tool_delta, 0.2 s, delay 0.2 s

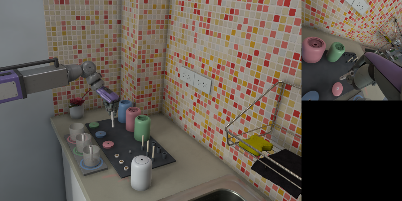R -153 576 1158, 0 100 0, 96 0 -27, 0, tips 15 38 122, 16 61 122, 7 33 73, -8 29 66, -17 31 59. Base. Camera 746, 2 40 92, 100 -5 0

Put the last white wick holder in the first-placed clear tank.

R485410498502501500500t501507497i500495499m500500500r500500498l501500501 B500500500
